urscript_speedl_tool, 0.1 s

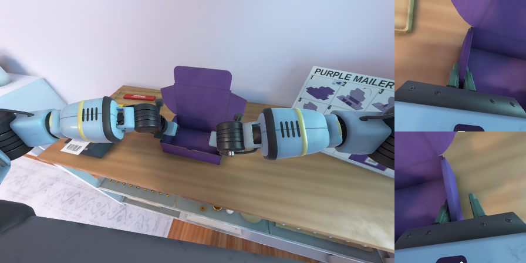R 113 436 319, 14 85 51, 96 0 -27, 40. L -116 437 389, 15 85 50, 96 -1 -27, 8. Base. Head 8 48. Camera 471, 0 74 67, 100 0 0

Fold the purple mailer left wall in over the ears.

speedl(in_tool([0.000, 0.000, 0.000, 0.00, 0.00, 0.00]), a=5) # right
rq_move(161) # right
speedl(in_tool([0.000, 0.000, 0.000, 0.00, 0.00, 0.00]), a=5) # left
rq_move(255) # left
set_base([0.000, 0.000, 0.00])
set_head([0.00, 0.00])
